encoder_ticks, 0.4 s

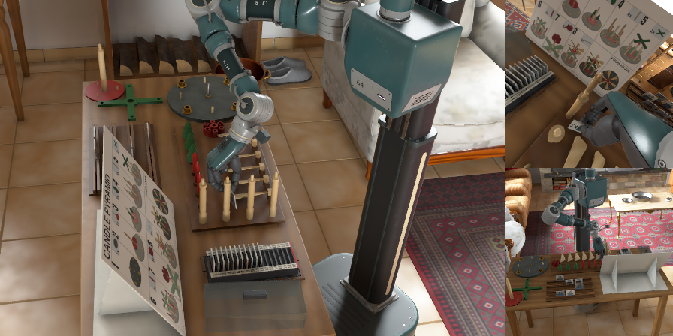R joints 84 55 -121 132 28 -68 117, 405 -128 77, -8 20 -98, 95 -28 -13, 0, tips 15 37 124, 24 50 125, 7 53 125, -10 41 57, -22 40 52. Torso joints 707. Base. Camera 1134 878 1155, -48 -61 -63, -81 59 5
3004,2678,669,3551,2364,1279,3380,0,15,37,124,24,50,125,7,53,125,-10,41,57,-22,40,52,707,0,0,2048

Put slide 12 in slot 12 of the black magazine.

3125,2757,705,3616,2511,1259,3279,0,17,45,122,23,45,123,6,50,123,-11,44,55,-22,42,51,706,0,0,2048
